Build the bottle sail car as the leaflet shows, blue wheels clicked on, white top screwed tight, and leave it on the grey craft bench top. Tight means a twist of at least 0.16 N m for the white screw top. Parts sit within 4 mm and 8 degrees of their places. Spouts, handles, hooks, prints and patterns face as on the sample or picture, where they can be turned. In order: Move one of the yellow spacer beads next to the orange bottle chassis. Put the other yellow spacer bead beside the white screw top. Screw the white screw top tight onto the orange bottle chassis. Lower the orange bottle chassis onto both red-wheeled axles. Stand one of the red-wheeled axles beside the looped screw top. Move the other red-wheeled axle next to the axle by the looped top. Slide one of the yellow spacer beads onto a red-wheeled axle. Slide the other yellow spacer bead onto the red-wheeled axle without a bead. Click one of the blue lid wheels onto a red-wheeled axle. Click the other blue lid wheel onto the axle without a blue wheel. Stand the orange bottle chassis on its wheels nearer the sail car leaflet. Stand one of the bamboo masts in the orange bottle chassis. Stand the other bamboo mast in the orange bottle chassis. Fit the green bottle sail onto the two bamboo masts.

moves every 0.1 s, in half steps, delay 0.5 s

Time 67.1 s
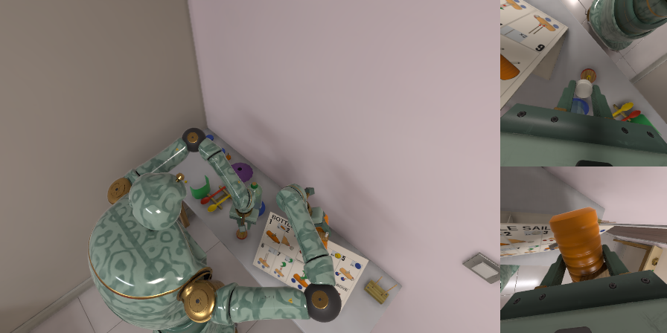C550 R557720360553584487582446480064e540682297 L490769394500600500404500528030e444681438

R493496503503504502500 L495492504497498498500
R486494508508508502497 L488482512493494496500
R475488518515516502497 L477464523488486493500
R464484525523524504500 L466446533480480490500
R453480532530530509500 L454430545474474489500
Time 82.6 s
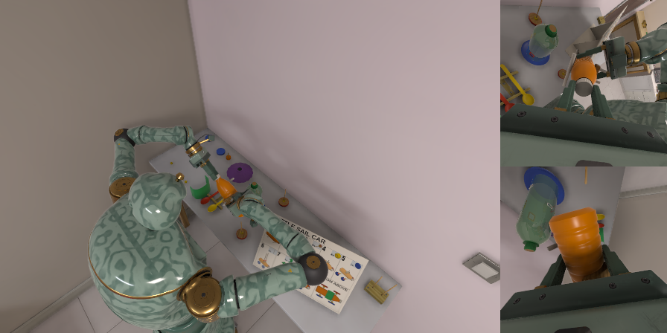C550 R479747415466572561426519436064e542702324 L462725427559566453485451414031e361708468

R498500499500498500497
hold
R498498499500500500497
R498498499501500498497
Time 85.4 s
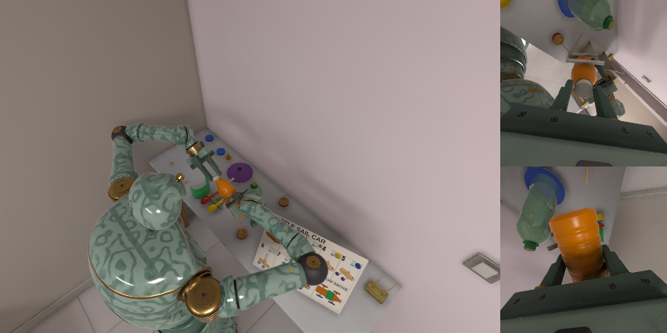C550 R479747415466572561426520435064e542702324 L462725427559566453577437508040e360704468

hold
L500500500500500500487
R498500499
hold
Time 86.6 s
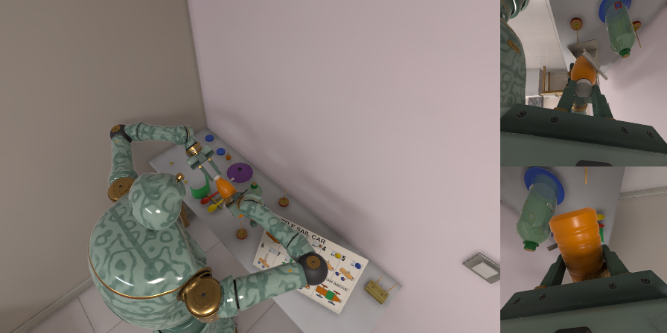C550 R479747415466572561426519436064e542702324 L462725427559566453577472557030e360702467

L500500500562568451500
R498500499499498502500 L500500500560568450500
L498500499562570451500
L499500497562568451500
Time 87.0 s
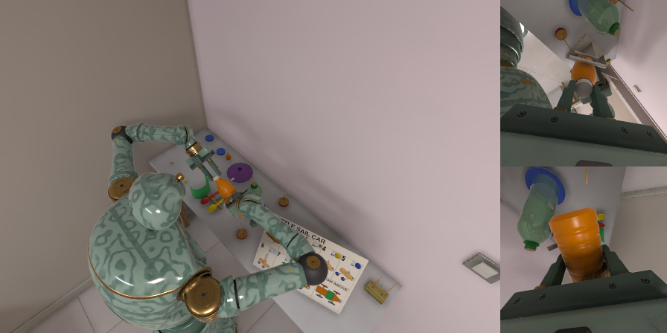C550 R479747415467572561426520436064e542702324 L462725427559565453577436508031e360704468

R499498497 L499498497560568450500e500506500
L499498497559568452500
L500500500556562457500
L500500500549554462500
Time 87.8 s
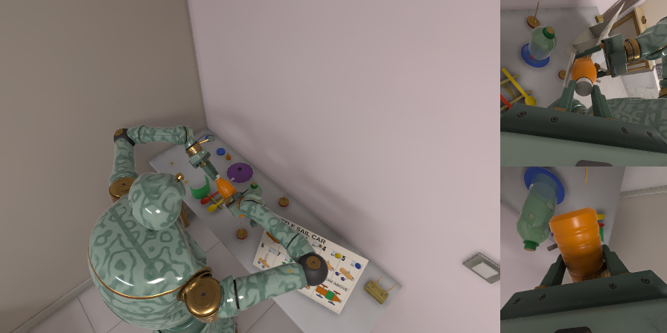C550 R480747415466572561426520436064e542702323 L462725427559566453482453413031e361708468

L500498500500500500510
hold
hold
hold
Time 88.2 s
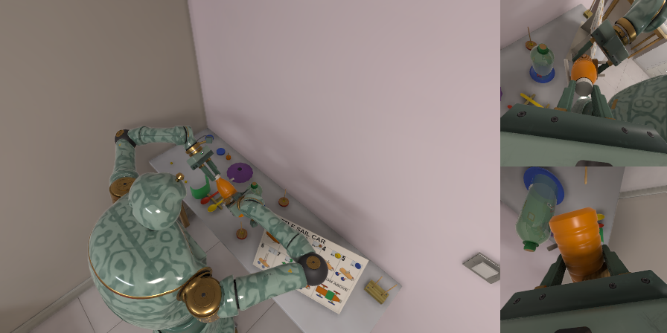C550 R479747415465572560426519435064e542702323 L462725427559566453460474412030e362709468

L499500497490490508500
L499500497471468522500
R498500499501502498500 L498498499455450536500
L498498499446440544500
L500500500442434547500
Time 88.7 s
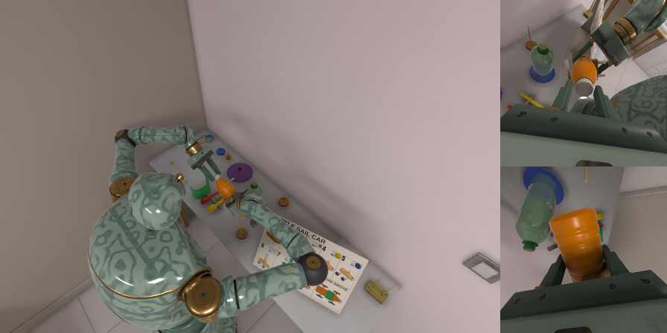C550 R479747415465572560426519435064e542702323 L462725427559566453460474412040e362709468

L500500500442434547500e494482499
L498498499442434547500
L498498499441434548500
L500500500441434548500
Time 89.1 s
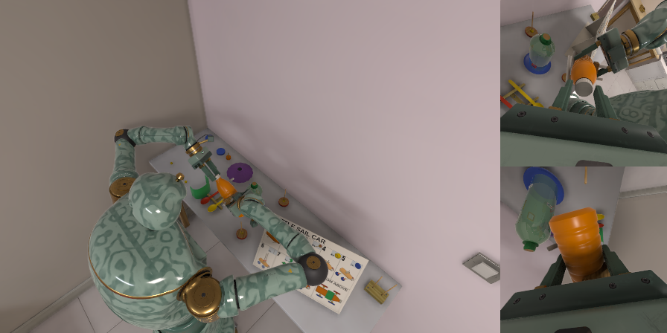C550 R479747415466572560426519435064e542702323 L462725427559565453483453413040e361709468

L500500500441434548500
L498500499441434548500
L498498499441434548500
L498498499445436546500
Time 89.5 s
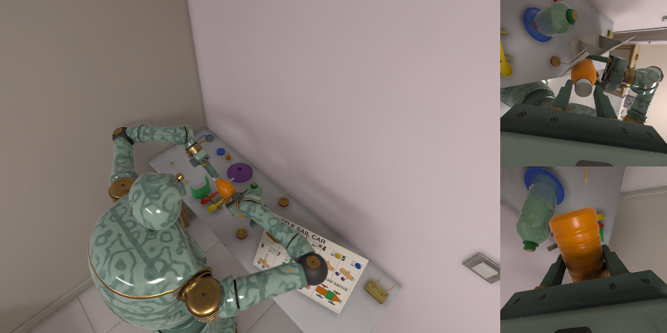C550 R479747415466572561426519436064e542702324 L462725427559565453540425446040e360705468

L500498500449442542500
L501500498463458531500e500488500
L501500498481480516500
L498498499495494504500
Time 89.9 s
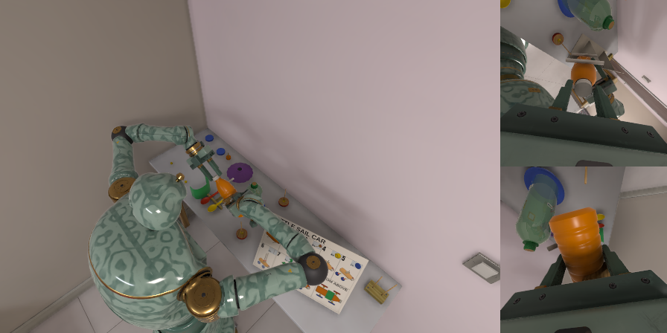C550 R479747415466572561426519436064e542702324 L462725427559565453577436508040e360704468

hold
L498500499501500498487
hold
hold
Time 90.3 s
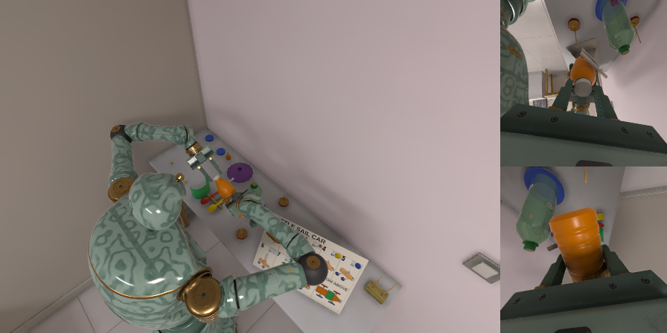C550 R479747415466572561426519436064e542702324 L462725427559566453577472557040e360702467

L500498500500500500495
L500498500510512492500
L501498498528532477500
R499500497499498502500 L499500497546552462500
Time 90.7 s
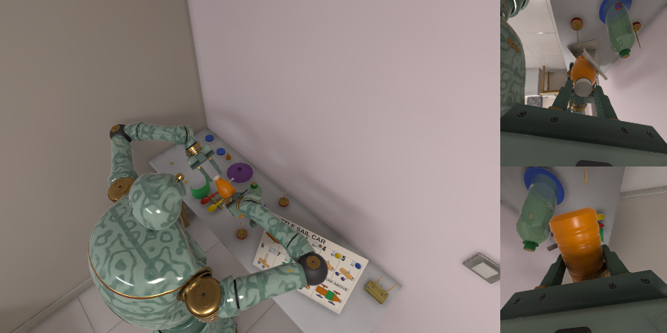C550 R479747415466572561426519436064e542702324 L462725427559566453576475560031e359701467

L499500497557562455500
R498498499 L498500499561566453500
L500498500561568453500
L498500499562570451500e504506500
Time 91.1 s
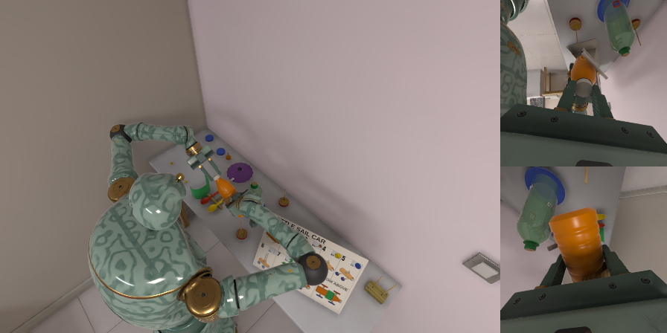C550 R479747415467572561426520436064e542702324 L462725427559565453578469554031e359702467

L500500500559568452500
R498500499497496501500 L498500499560568450500
L498500499562568451500
L501498498561568453500
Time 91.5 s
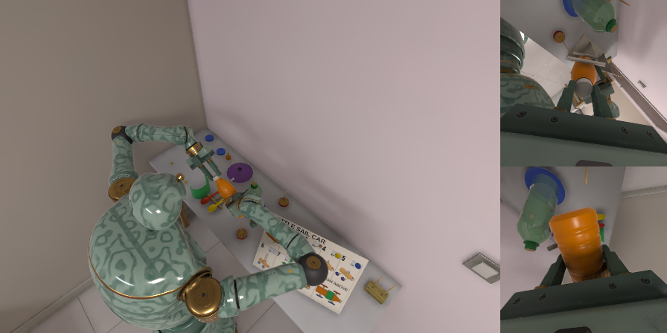C550 R479747415466572561426520436064e542702323 L462725427559566453574433499031e360704468

L501498498562570451500
L499498497559566452500e503504499
L498500499552560456500
L498500499540544468500
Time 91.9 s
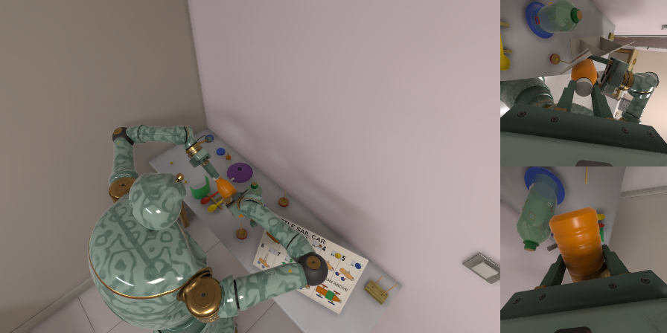C550 R479747415466572561426520436064e542702323 L462725427559565453539426446031e360706468

L501500498519522484500
R498500499499500502500
R498498499 L498498499501502498500
L498498499
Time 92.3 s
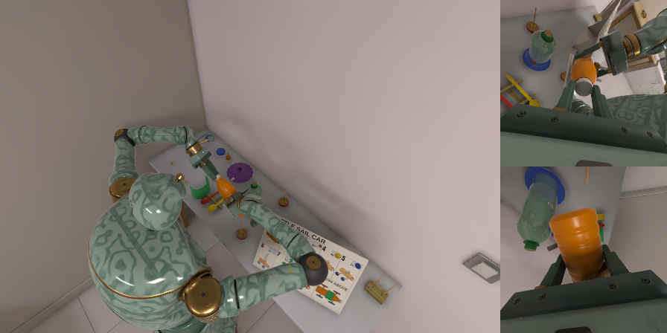C550 R480747415466572561426520435064e542702323 L462725427559566453476458412031e361708468

hold
L501500498500500500510
hold
hold
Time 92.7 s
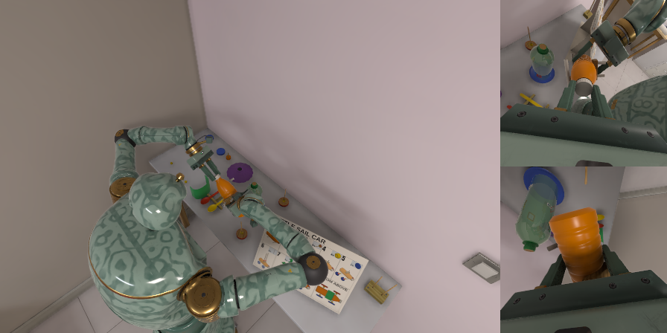C550 R479747415465572560426519435064e542702324 L462725427559565453460473413030e361709468

hold
L498498499490488508500
R499500497501502498500 L498498499471468525500
L498500499455450536500
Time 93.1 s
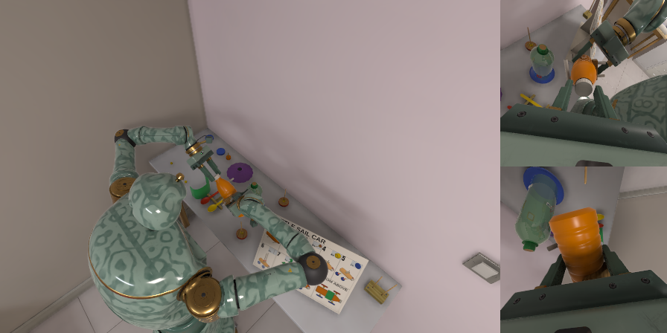C550 R479747415465572560426519435064e542702324 L462725427559565453459474413040e361709468

L500500500447440543500
R500498500 L500498500442436547500
L500498500441434548500
L498500499441434548500
L498500499441434548500e494484499
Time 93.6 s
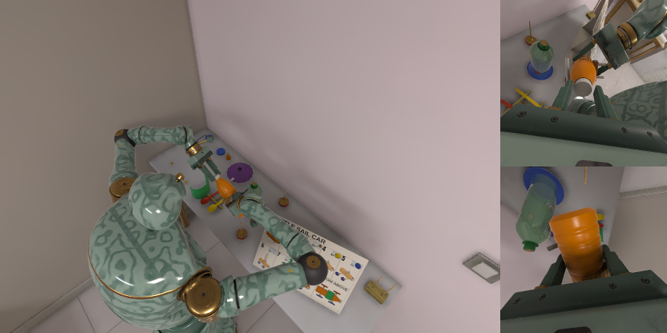C550 R479747415466572560426519435064e542702324 L462725427559566453471463412040e361709468

L498498499442434547500
L500498500442434547500
L500500500441434548500
L500500500441434548500
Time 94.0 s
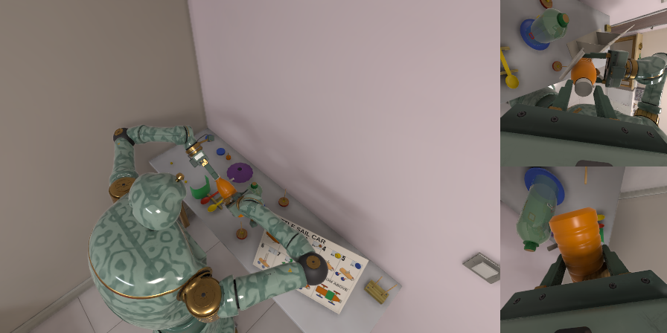C550 R479747415466572560426519436064e542702324 L462725427559565453526429435040e361707468

L499498497445438546500
L499498497449442542500
L498500499463458531500
L500500500482480515500
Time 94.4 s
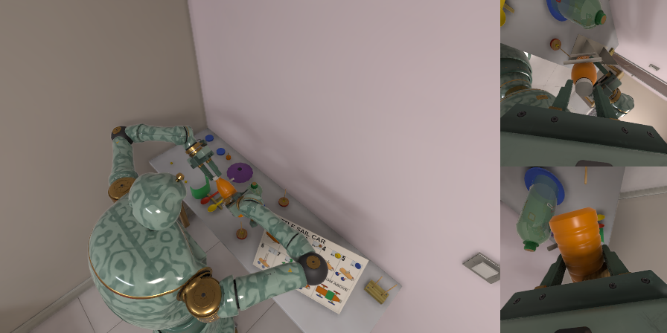C550 R479747415466572560426519436064e542702324 L462725427559565453567428484040e360704467

L500498500495494504500
hold
L498500499500500500487
hold
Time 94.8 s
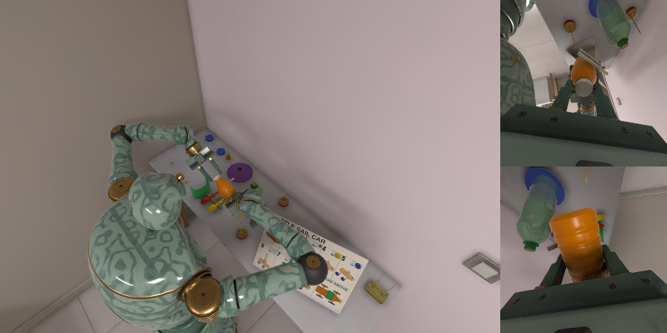C550 R479747415466572560426519436064e542702324 L462725427559566453579465550040e360702467

L498500499500502500494
hold
L499498497512512491500
L499500497530532476500e500500500
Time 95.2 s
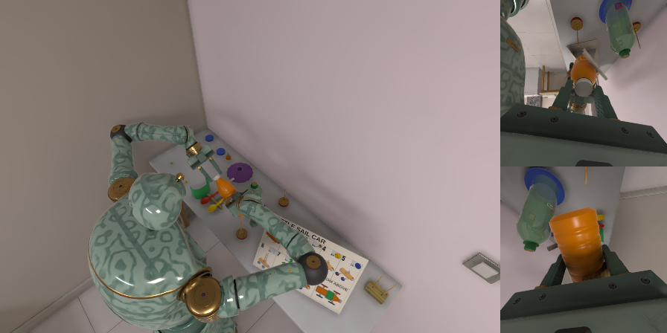C550 R479747415466572560426519436064e542702324 L462725427559566453576475560040e360702467

L499500497545552464500
L498500499554562456500
L498500499559568452500
L500500500562568451500
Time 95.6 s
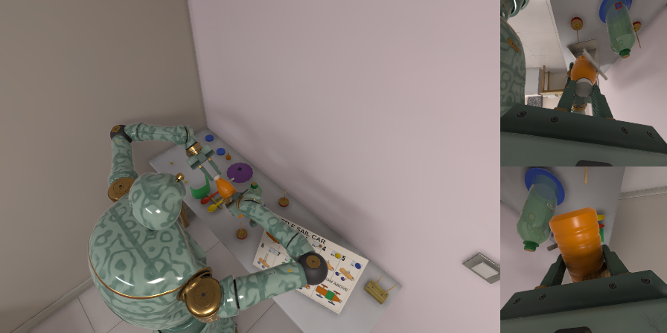C550 R479747415466572560426519436064e542702324 L462725427559565453576475560030e360702467

R497500498498498503500 L499498497562570451500e503508502
L499498497561568453500
L500500500562568451500
L500500500560568450500
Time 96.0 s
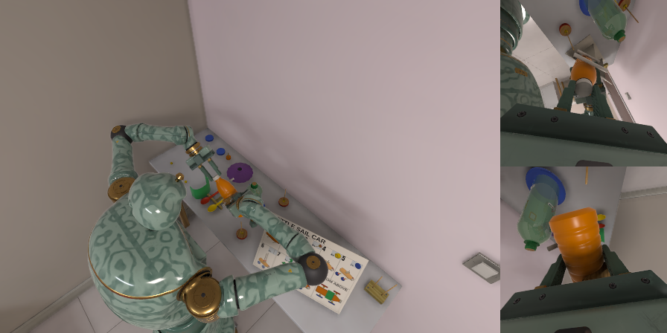C550 R479747415467572561426520436064e542702324 L462725427559565453580445523030e360703467

R498498499497496501500 L500500500560568450500e500508500
L500498500562568451500
L499498497558566453500
L499500497553560457500
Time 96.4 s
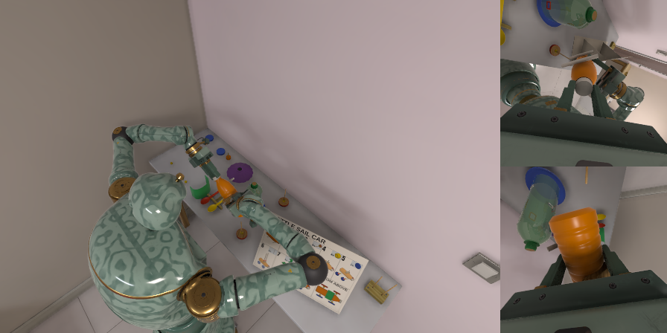C550 R479747415467572561425520436064e542702323 L462725427559566453552425460031e360705468

L499500497540546468500
L498500499522524483500
R498500499
hold
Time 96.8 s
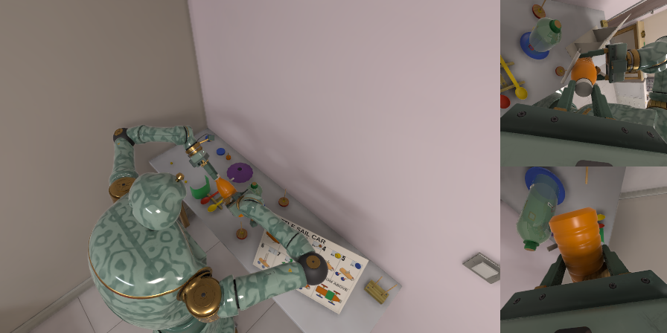C550 R479747415466572560426519435064e542702324 L462725427559565453496444417031e361707468

hold
L501498498500500500516
hold
hold
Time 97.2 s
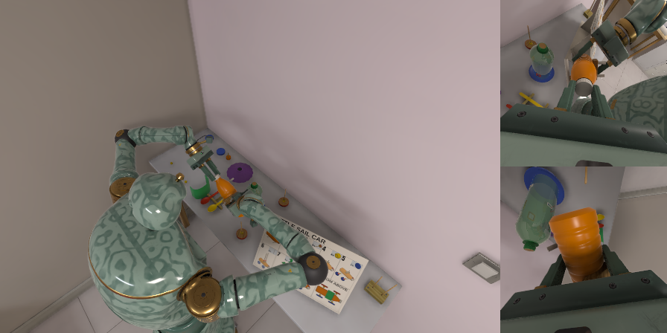C550 R479747415466572560426519435064e542702324 L462725427559566453460473412030e362709468

R500498500500502500500
hold
hold
hold
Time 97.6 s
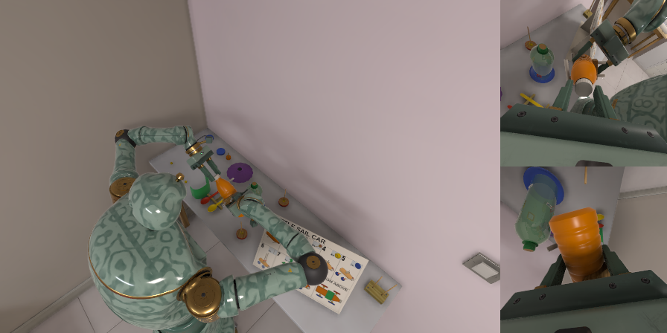C550 R479747415465572560427519435064e542702324 L462725427559566453459474413046e362709468

L500500500500500500460
L500500500500500500460
L498500499500500500460
R498500499503500499500 L498500499500500500490
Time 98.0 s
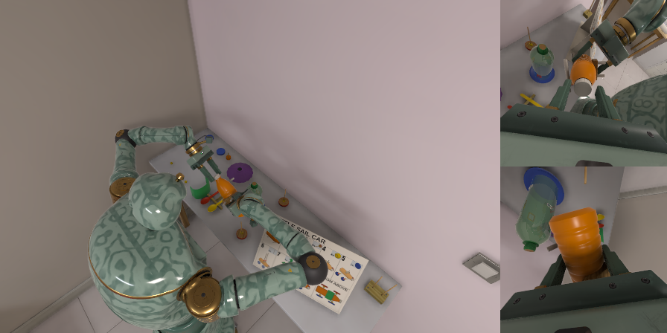C550 R479747415466572560426519435064e542702324 L462725427559566453459474413046e362709468

L498498499505504496490
L498498499511514490490
L500498500513516489500
R499500497
R498500496496496502500
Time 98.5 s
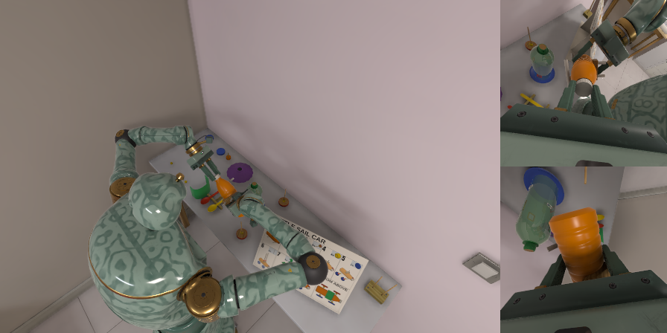C550 R479747415466572560426519435064e542702324 L462725427559566453459474412030e362709468

hold
L498498499
hold
hold
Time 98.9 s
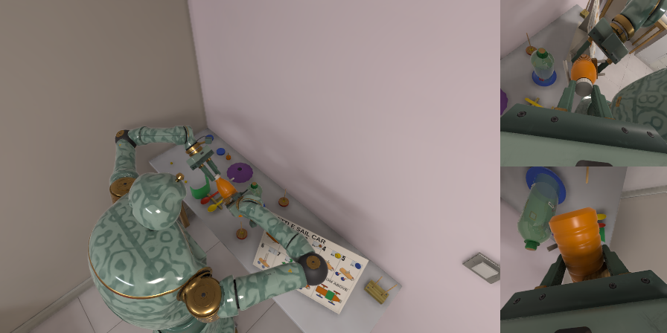C550 R479747415467571562425521437064e542702324 L462725427559566453453481414030e362710468

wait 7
L498500499502504497517
hold
hold
R500498500
R500496500
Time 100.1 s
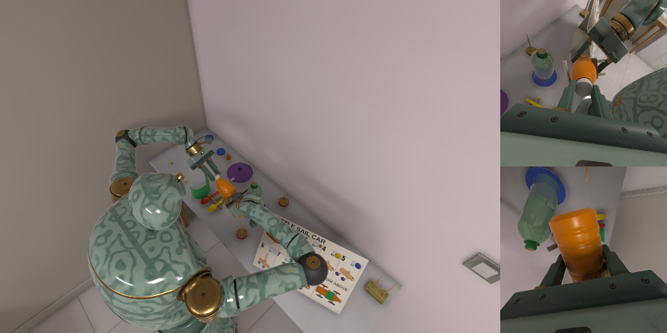C550 R479747415467572561426520436064e542702323 L462725427559566453453481414030e362710468

R504488498
R507476492 L500498500
R513456487500502500500 L496494502
R517438482 L491488507
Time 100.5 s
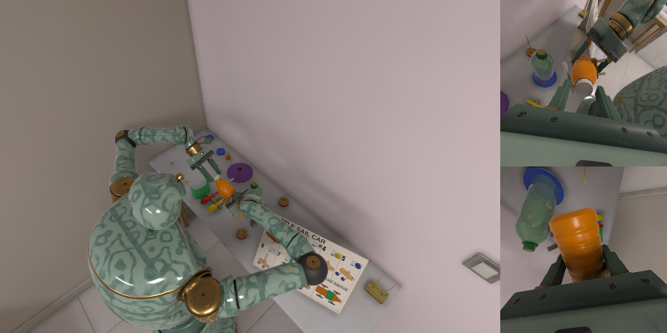C550 R479747415465572560427519435064e542702324 L462725427559565452451482415047e362710468

R521422477 L487480513502498501500
R524412472 L490472517501494503500
R527408470 L511470521499488506500
R528412468 L539472521498480511497e543482514
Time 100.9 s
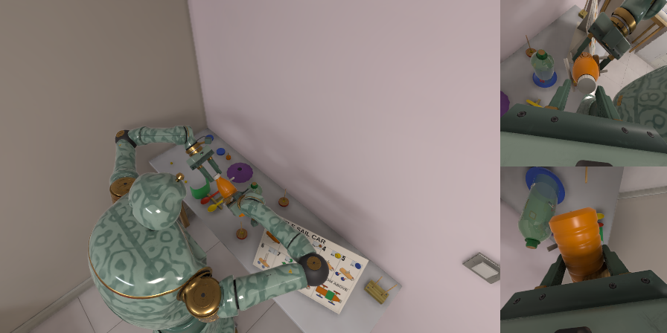C550 R480744414466572560426519435064e542701322 L462725427559565452451482415047e362710468

R537424462 L573484518498470515500e579478519
R545436452 L597498516499462518500e601474518
R554448441 L612514516499456521497e614474512
R559460437 L614528517498454522492
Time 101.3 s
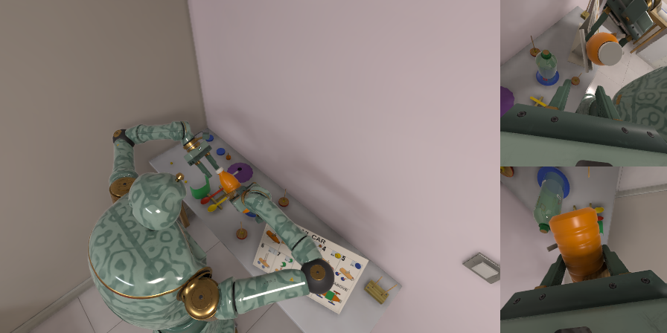C550 R485727408466572560426519436064e542692315 L460720431559566454454482413047e360708467

R555470440 L610542515500452523500
R548476447 L607554515503452523496
R535482461 L602562517507454520500
R524488475 L597568516508454519496
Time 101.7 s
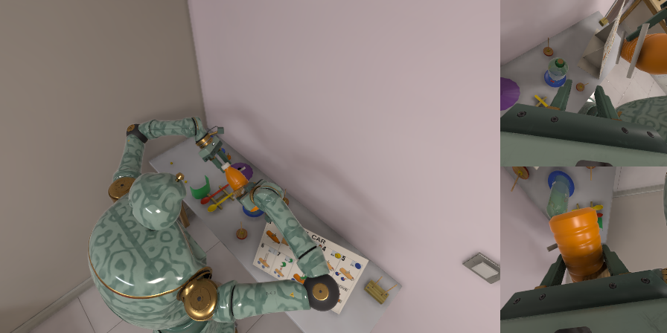C550 R493711399466572560426519435064e542686303 L476718435560573466477476406041e375704471

L593572516510456518500
R502498497 L591578515511458516500
R498500499502500501500 L585584514514460515500
L578588514515464514500
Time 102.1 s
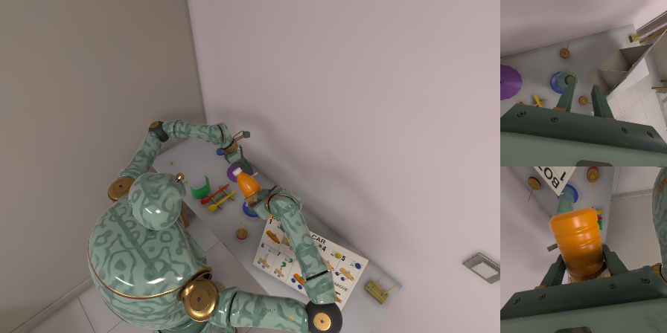C550 R504705387466572561426519436064e541688289 L500728438555583486513475404032e400700470

L572590513515468509500
L563590512515472506500
L548580513513480505500
L535566512510486503500
